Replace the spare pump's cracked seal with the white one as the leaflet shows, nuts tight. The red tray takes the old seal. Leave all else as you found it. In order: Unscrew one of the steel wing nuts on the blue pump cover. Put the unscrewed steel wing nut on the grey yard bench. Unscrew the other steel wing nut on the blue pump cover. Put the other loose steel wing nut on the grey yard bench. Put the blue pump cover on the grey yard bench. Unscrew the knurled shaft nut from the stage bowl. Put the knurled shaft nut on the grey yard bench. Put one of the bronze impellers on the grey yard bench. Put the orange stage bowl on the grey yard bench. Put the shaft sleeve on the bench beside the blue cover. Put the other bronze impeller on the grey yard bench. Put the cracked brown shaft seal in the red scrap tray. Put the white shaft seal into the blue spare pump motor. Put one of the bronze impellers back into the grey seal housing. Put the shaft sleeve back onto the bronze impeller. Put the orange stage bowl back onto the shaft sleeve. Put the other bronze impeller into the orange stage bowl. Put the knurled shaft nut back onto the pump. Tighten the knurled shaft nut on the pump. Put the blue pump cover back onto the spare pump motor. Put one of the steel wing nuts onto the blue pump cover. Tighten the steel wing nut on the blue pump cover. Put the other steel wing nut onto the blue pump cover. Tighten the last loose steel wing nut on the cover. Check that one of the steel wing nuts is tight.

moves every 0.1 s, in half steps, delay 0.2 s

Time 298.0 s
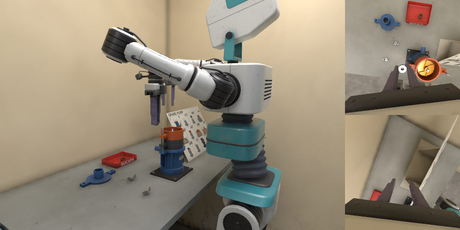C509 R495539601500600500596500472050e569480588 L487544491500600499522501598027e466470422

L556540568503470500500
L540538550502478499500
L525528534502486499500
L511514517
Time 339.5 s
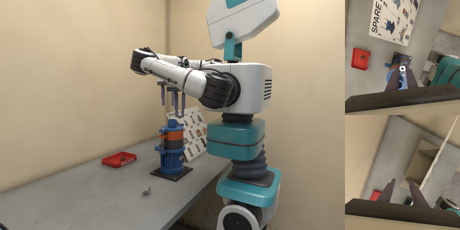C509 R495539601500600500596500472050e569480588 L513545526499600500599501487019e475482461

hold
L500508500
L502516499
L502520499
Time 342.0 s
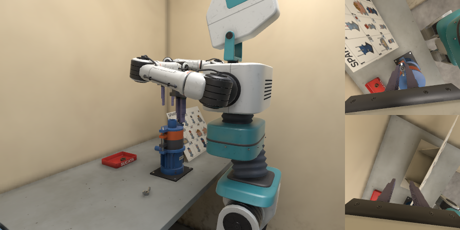C509 R495539601500600500596500472050e569480588 L513551526501600500560500420019e473489462

hold
L500498500
L500496500
L500480500
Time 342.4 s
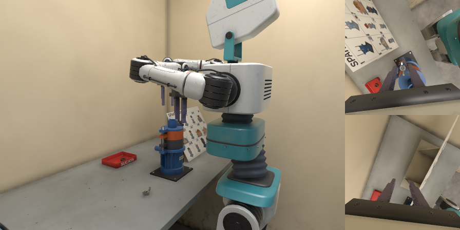C509 R495539601500600500596500472050e569480588 L513552526501600500560500420039e473489462

L500466497500500500460
L504468489
L508480481
L511490473
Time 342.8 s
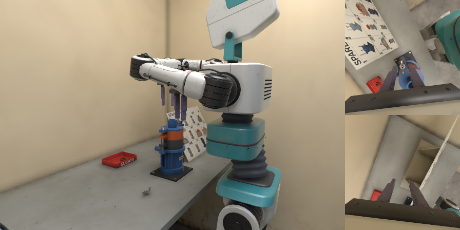C509 R495539601500600500596500472050e569480588 L513546525501600500560500420039e474486461

L512496470
L506500479
hold
L502500499498500501500
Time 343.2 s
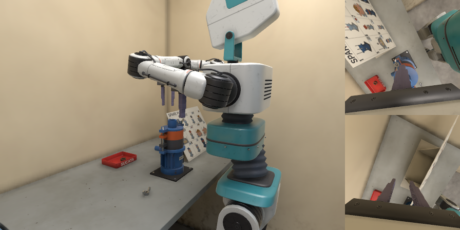C509 R495539600500600500596500472050e569480588 L515545520500600501560500420000e472485458

hold
hold
hold
L500516500
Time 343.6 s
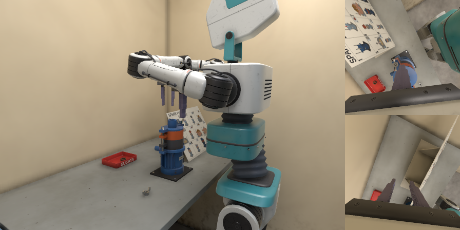C509 R495539601500600500596500472050e569480588 L515545520500600500560500420000e472485459

L494528499
L470520501
L445506506
L447502530
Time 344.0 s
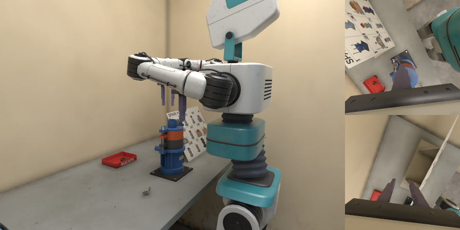C509 R495539601500600500596500472050e569480588 L513548520500600500560500420000e471487458

L464502558
L502500568
L538500559
L562500532
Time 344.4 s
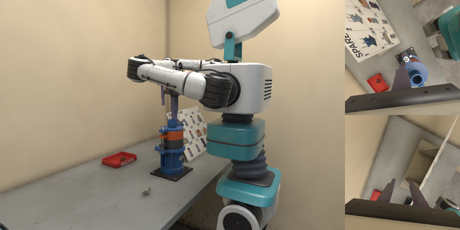C509 R495539601500600500596500472050e569480588 L507549531500600499560499420000e474488462

L571500499503500500500
L556500462
L532500438
L497500433
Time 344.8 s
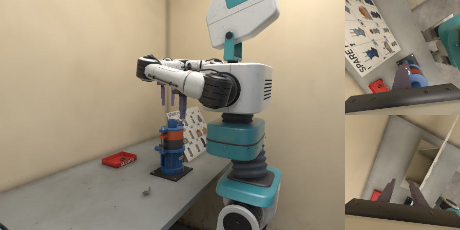C509 R495539601500600500596500472050e569480588 L519549528500600500560500420000e478487467

L460500442
L438500471
L430500503
L444502538
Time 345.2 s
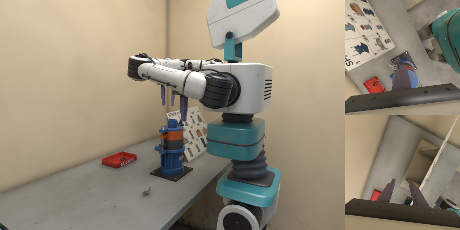C509 R495539600500600500596500472050e569480588 L511549519500600501560500420000e470488457

L468502562
L506500567
L540500558
L562500529
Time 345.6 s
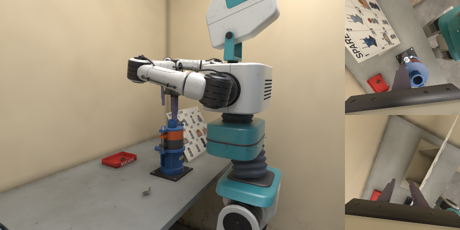C509 R495539601500600500596500472050e569480588 L506549530501600499560499420000e474489463

L570500497
L555500460e497484490
L531500436e476488468
L493500431
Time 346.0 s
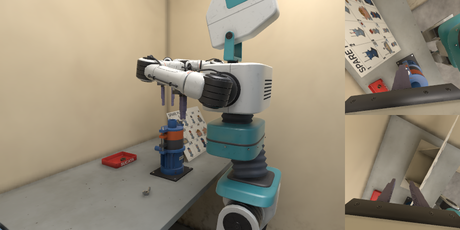C509 R495539601500600500596500472050e569480588 L519549528499600500560500420000e478487467

L459500443
L436502472
L428502507
L446500544
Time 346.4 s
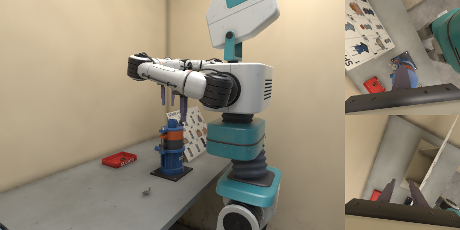C509 R495539600500600500596500472050e569480588 L513549519500600501559501420000e470488457

L471500565
L510500566
L544500554
L564500525
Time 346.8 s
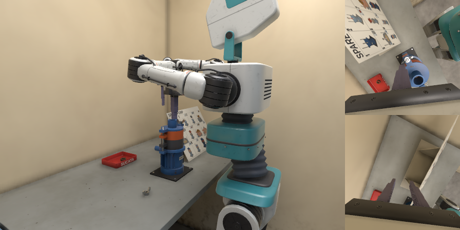C509 R495539601500600500596500472050e569480588 L508549531501600499560499420000e474489463

L568500491
L551500455
L525500436
L488500438
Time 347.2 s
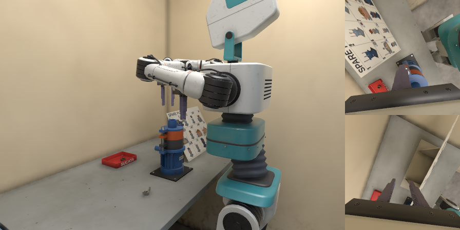C509 R495539601500600500596500472050e569480588 L519549530500600500560500420000e478487467

L459498453
L464488472
L484478490
L497482500
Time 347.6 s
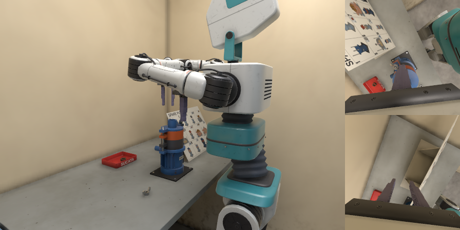C509 R495539600500600500596500472050e569480588 L514548519500600500560500420000e471487458

hold
hold
L500500500
L500496500
L499476498
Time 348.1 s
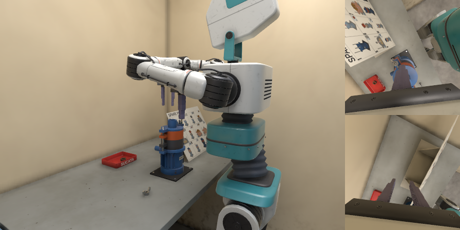C509 R495539601500600500596500472050e569480588 L514546519500600500560500420000e471486458

L494458489500498500540
L481460467500496500500
L467472444500494500500
L456486425500492500500
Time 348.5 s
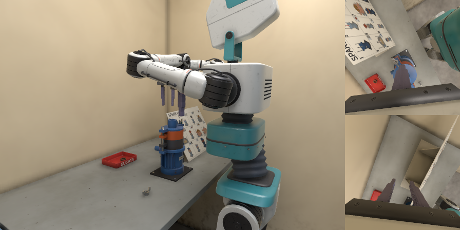C509 R495539601500600500596500472050e569480588 L513540517500600500560500420000e470483454

L450500414500492500500
L448514408497490500500
L449524410497488500500e472520402
L452540416497488500500e477526400
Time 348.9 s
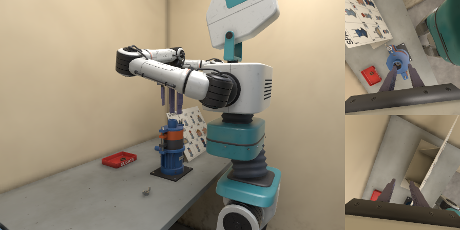C509 R495539601500600500596500472050e569480588 L502539498500600501566501425040e462485435

L454554421497490500500
L459568430499490498500
L465578438500490500500
L471588446498490501500
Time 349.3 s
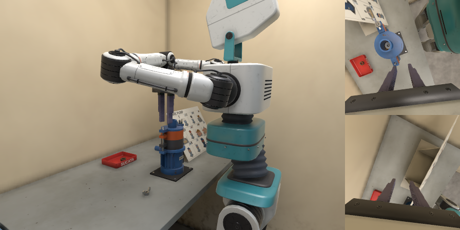C509 R495539601500600500596500472050e569480588 L493548483500600501571500430040e459493414

L474592452498490501500
L473592455498490501500
L475592456500490500500e512538441
L475592456500490500500
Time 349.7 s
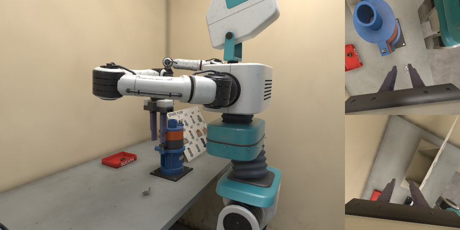C509 R495539601500600500596500472050e569480588 L487567471500600500576500436040e460504399

L475592456500490500500
L475592456500490500500
L476588458500490500500
L481570467501492502500
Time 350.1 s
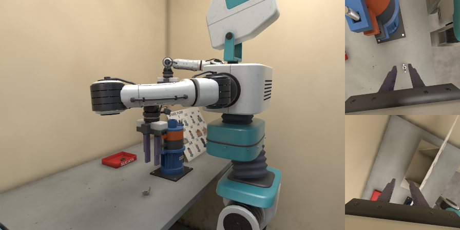C509 R495539601500600500596500472050e569480588 L481588461501600500581499442040e464512387

L487548477
L493524488498498501500
hold
hold
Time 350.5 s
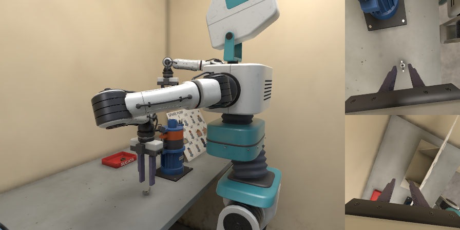C509 R495539601500600500596500472050e569480588 L477602455500600500584500446040e467516382

hold
hold
hold
L500516503
L500532503
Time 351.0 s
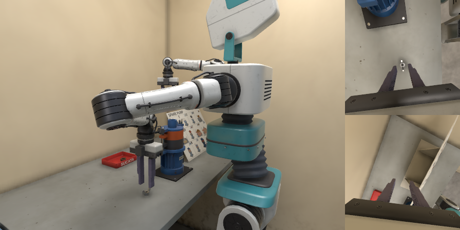C509 R495539601500600500596500472050e569480588 L477602455500600500584500446040e466516383

L500536500
L500532500503502500500
L498522501
L500512500500500500460
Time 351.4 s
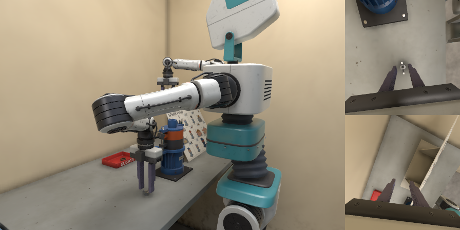C509 R495539601500600500596500472050e569480588 L477609455500600500584500445040e466519384

L500506500
hold
hold
hold
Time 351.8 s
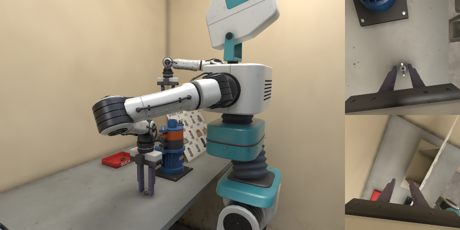C509 R495539601500600500596500472050e569480588 L477610455500600500584500445029e466520384

hold
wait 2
L505478509500496500500e494484508
L508452519500492500500e490478513
L511424530500488500500
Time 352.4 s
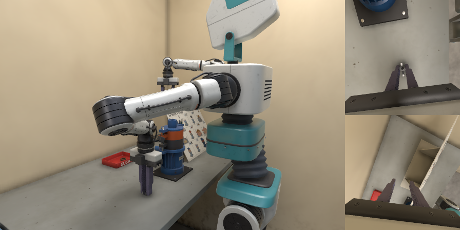C509 R495539600500600500596500472050e569480588 L478609456500600500584500446019e466519385

L513408535500484500500
L514398540499484498500
L516398541499484498500
L516398541500482500500
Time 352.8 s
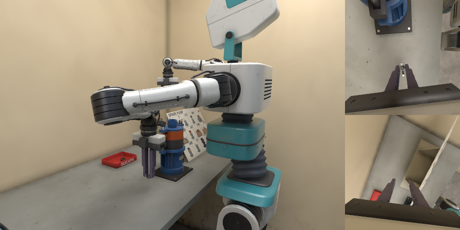C509 R495539601500600500596500472050e569480588 L480590463500600501590500455019e463513390

Re500502500 L516398541500482500500e484452550
L514398540499482498500e487448554
L514398540499484498500e492444553
L516400541500484500500e495448553
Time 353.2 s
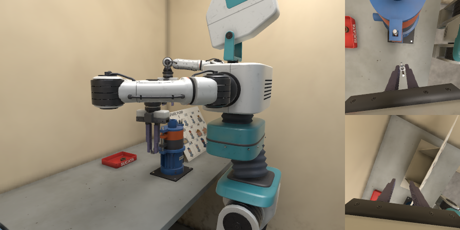C509 R495539601500600500596500472050e569480588 L484564473500600500595500470019e459503401

L517406543500484500500e499448555
L523432556500484500500
L526462569500484500500
L523486566500488500500
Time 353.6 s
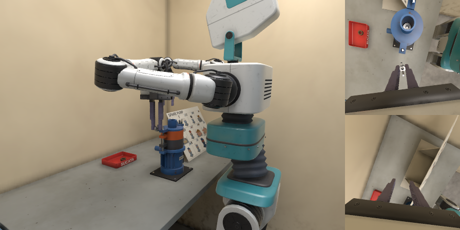C509 R495539600500600500596500472050e569480588 L488547482500600500598500480019e459492414

L519496552502492499500
L510500528
L504502507503498500500
L500502500
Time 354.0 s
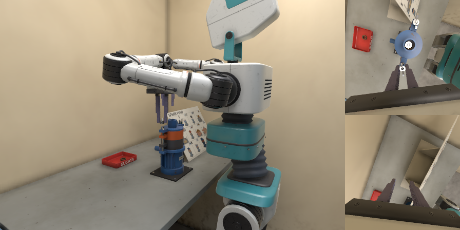C509 R495539601500600500596500472050e569480588 L492545493500600500599500486019e460489426

L500500500500500500500
hold
L500502500
L500508497
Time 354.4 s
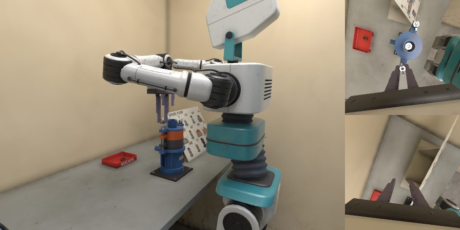C509 R495539601500600500596500472050e569480588 L492546494500600500599500487019e459490426

L502516499
L500520500
L500520500
L500518500
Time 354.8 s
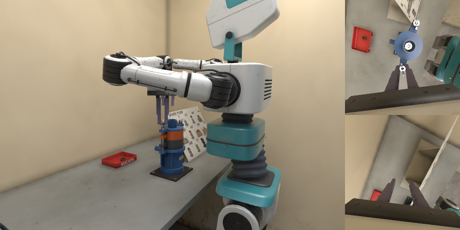C509 R495539601500600500596500472050e569480588 L492549493500600500599500487019e459491426

L499518498
L497510500
L496502498498508501500
L496502498498544501500
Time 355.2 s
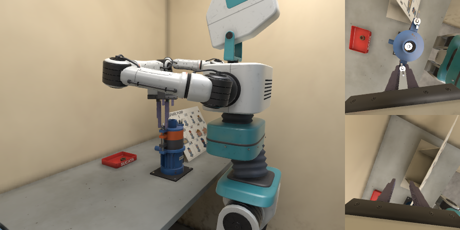C509 R495539601500600500596500472050e569480588 L492551493500600500599500486019e459493426

L496502498500584500500
L496502498500602500500
L496502498500600503500
L496502498500562503500
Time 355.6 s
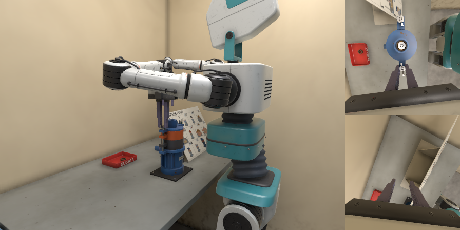C509 R495539601500600500596500472050e569480588 L492552493501600500573500432019e459495427

L496502498498522501500
hold
hold
L496502498500500500520
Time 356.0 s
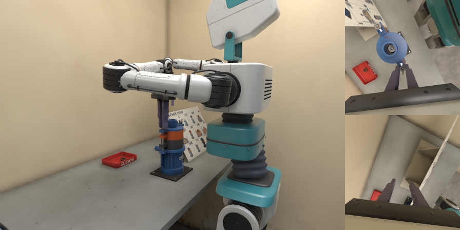C509 R495539601500600500596500472050e569480588 L492552493500600500560500420019e458496427

hold
hold
hold
hold
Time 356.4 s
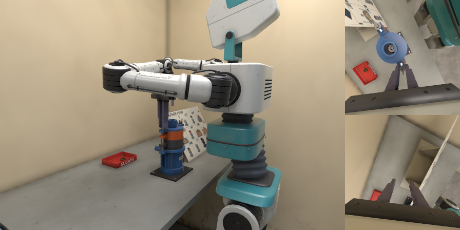C509 R495539601500600500596500472050e569480588 L492552493501600500560500420023e458497427

hold
L500496500
L500480500
L500464500500500500460e504474502
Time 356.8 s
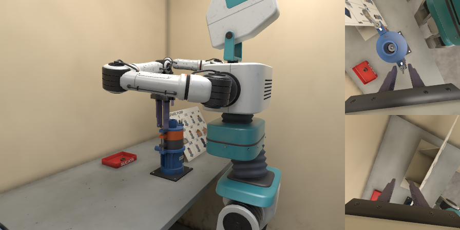C509 R495539601500600500596500472050e569480588 L492551493500600500560500420039e458497427

L504468492
L508478481
L510490471
L512498467
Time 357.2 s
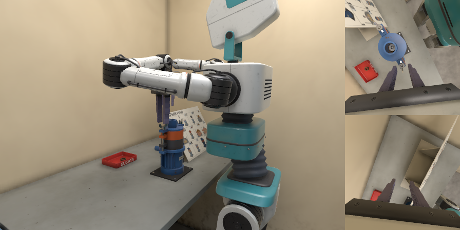C509 R495539601500600500596500472050e569480588 L493545490500600500560500420014e459492425

L508500478
hold
hold
hold
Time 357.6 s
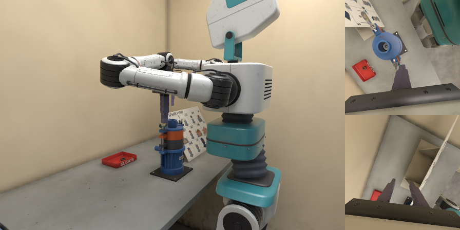C509 R495539601500600500596500472050e569480588 L494545487500600500560500420000e459492422

L500514500
L496526501
L470520501500496500500
L445508506500492500500
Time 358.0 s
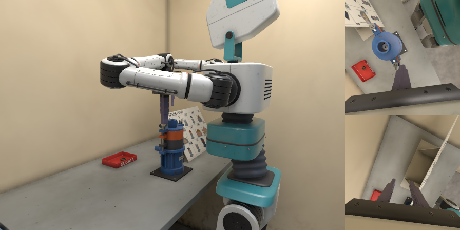C509 R495539601500600500596500472050e569480588 L493548487500600500560500420000e458494422

L449502529500490500500
L466500556500490503500
L500500567500490503500
L534500560501490502500
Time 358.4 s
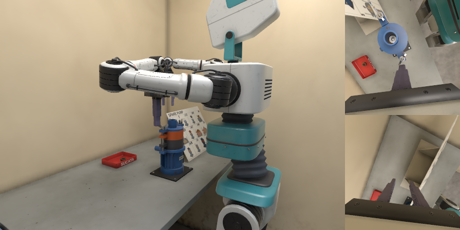C509 R495539600500600500596500472050e569480588 L484549493501600499565499424000e458495424

L558500533501490502500
L568500501501490502500
L557500466503490500500
L537500441502490499500e494492461
